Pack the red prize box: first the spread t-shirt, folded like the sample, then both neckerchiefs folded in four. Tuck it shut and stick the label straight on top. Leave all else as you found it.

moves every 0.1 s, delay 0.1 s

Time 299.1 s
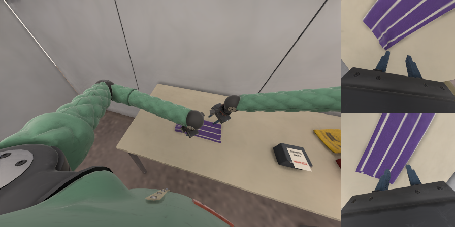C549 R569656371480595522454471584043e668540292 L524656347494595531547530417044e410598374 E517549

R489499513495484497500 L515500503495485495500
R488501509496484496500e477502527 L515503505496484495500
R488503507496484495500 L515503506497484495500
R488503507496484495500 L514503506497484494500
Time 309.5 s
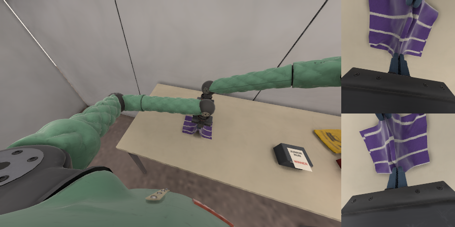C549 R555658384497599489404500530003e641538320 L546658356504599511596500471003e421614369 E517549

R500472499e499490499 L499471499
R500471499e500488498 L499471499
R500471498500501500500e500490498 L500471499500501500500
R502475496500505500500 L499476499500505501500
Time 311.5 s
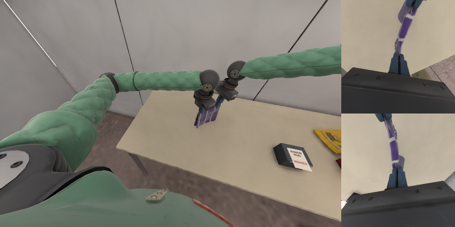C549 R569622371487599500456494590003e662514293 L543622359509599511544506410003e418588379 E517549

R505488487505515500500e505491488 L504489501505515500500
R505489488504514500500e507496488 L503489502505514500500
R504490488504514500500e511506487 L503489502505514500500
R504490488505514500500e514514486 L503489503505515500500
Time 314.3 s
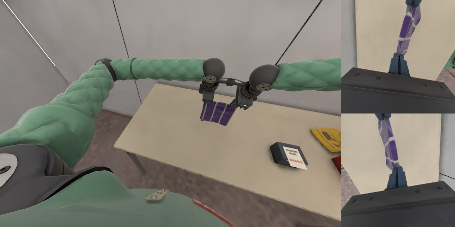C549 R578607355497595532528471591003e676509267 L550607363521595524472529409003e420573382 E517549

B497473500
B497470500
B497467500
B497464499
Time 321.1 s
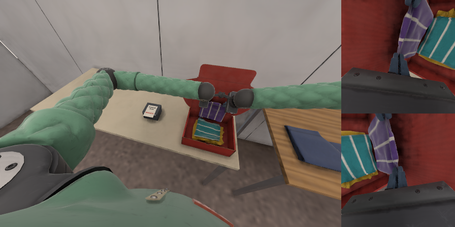C549 R584629378506579561523440576003e674529280 L556629386529579554476561424003e416583380 E517549

R500508503502500499500e500521505 L500508503502500500500
R500509501 L499509501502500500500
R498509497503500500500 L498510497502500499500
R496506492503500499500 L497506492503500499500
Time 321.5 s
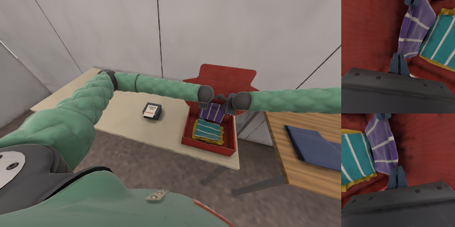C549 R585632379507578562523438575003e675536280 L557632388530578555476562425003e416586380 E517549

R495506486503500499500 L495506487503500499500
R495505485502500499500 L494505486
R495506485502500499500 L495505485502500500500
R495505487 L495506486e502504499
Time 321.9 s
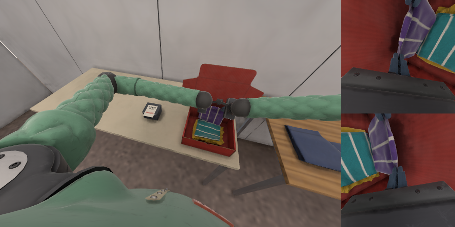C549 R584636374508575565522435572003e676540279 L555636383531575558477565428003e416589379 E517549

R496506487 L495506487
R495507486 L495506487
R495506486 L495506486
R495506486e500504502 L495506486
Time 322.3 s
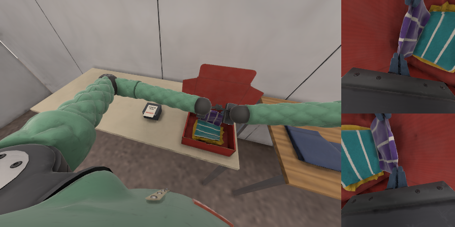C549 R582640369508575566522434572003e677544278 L554640378531575559477566428003e416591378 E517549

R495506485 L495506486
R495505487 L495506487
R496505489 L496505489
R497504491 L496504491
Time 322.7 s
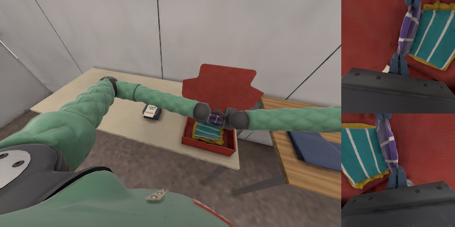C549 R580642363508574566522434572003e677546278 L552643372531575559477566428003e415594377 E517549

R498502494 L497502493
R498500496
hold
hold
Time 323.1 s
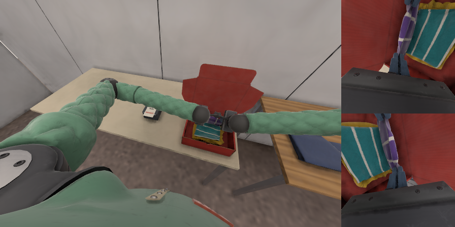C549 R580644361508574566522434572003e678548277 L551644370531575559477566428003e415596377 E517549

hold
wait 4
R499495501 L499495501
R500490503 L500490503
R501484506 L500484505
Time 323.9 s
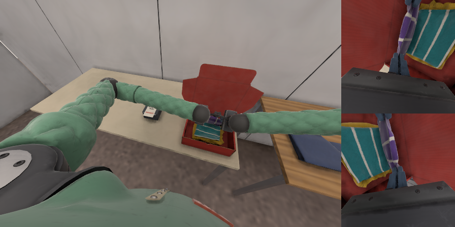C549 R580643361508575566522434572003e678547277 L551643370531575559477566428003e415595377 E517549

R501479507e499486501 L501480507e501487504
R501478508e498484501 L501478508e501486504
R502479509e498486501 L501478509e501488504
R502483512e498489502 L502483512e501490503
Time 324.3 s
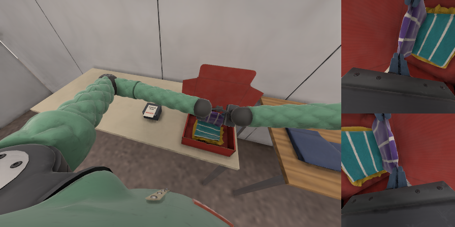C549 R581635365508574566522434572003e678542276 L552635373531575559477566428003e416591378 E517549

R503486516e498491504 L503487516
R504490518e497492506 L504490518
R505491520 L505491520
R505495519 L504494520
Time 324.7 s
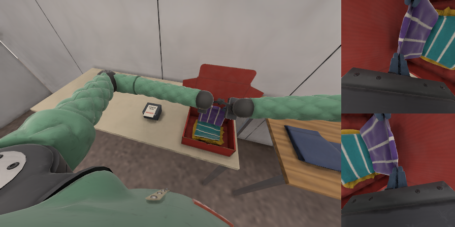C549 R582631371508575566522434572003e677537277 L554631380531575559477566428003e416586380 E517549

R505499518 L504499519
R503501514 L503502514
R502501510 L502501510
R501500505 L500500504
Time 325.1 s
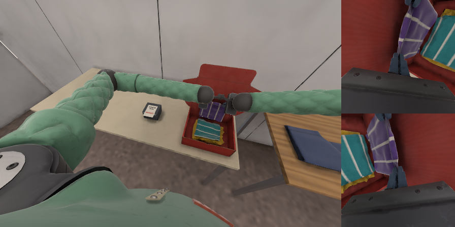C549 R585630379508575566522434572003e676536279 L557630388531575559477566428003e416585380 E517549

hold
hold
hold
hold
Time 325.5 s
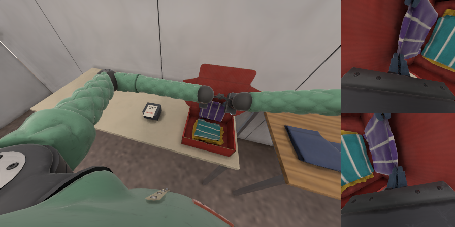C549 R585631380508574566522434572003e676537279 L557631389531575559477566428003e416585380 E517549

hold
hold
hold
hold
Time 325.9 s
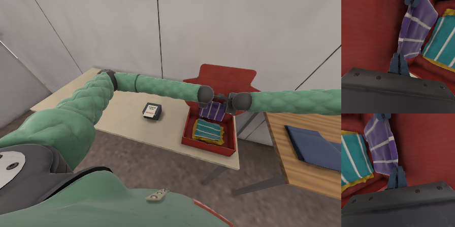C549 R585631381508575566522434572003e676537279 L557631389531575559477566428003e416585380 E517549

R499501499 L499501500
R499504499 L499504500
R499507500 L499507500
R499509500e495505509 L499509500
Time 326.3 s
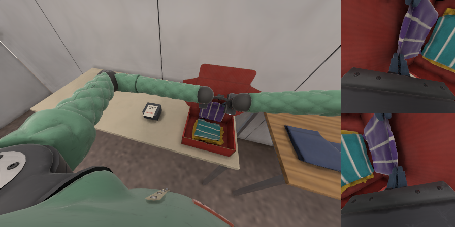C549 R585632381508574566522434572003e676538279 L557632389531575559477566428003e416586380 E517549

R499512500 L499511500
R498512498 L498511498e501505499
R497507493 L497508493
R496502487 L495502487
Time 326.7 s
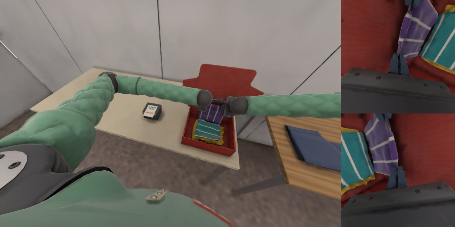C549 R585638380508575566522434572003e675540281 L557638389531575559477566428003e416588379 E517549

R495500484 L494500484
R494500483 L494500483
R494501483 L494501484
R494501484e501502500 L494501484
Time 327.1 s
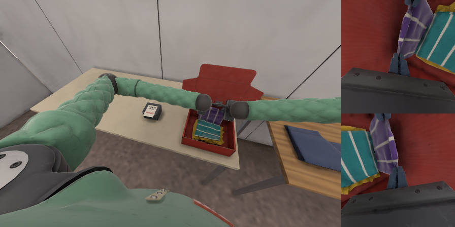C549 R583638374508574566522434572003e676542279 L555638383531575559477566429003e416590378 E517549

R495502485 L495502484
R495502484 L494502484
R495503484 L494503485
R495503484 L495503484
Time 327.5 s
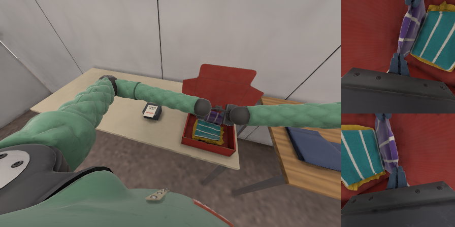C549 R581640367508574566522434572003e677544278 L553640376531575559477566428003e416592378 E517549

R495504485 L495505485e501504499
R495506486499500500500 L495506486499499500500
R495507486 L495506486
R495507486499500500500e498506503 L495507486499500500500
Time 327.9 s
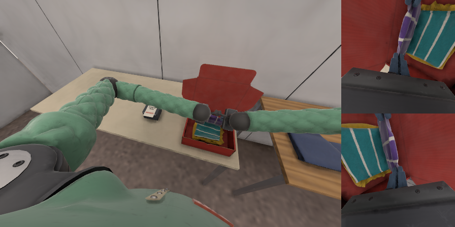C549 R580643361508575566522434572003e678547277 L551643370530575559478565428003e416594377 E517549

R495506487e500504502 L495506487
R496505489e500503502 L495505489
R497504491499500500500 L496504492
R497502493 L497501494
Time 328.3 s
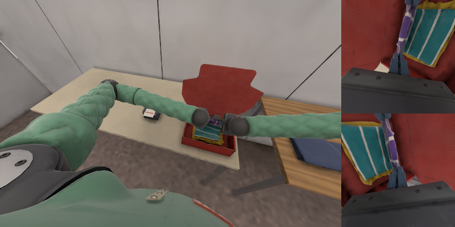C549 R578646356507576565522435573003e678549276 L550646365531576558478565427003e415598376 E517549

L498501496
hold
hold
hold
hold
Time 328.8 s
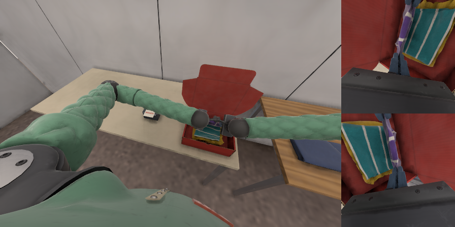C549 R578647355507576565522436573003e678550276 L550647364530576558478565427003e415598376 E517549

R498501496 L498501496499500500500
R497504493 L497504493
R496509489499501500500 L496508489
R496512486 L495511486499500501500
R495512485499500500500 L495513485
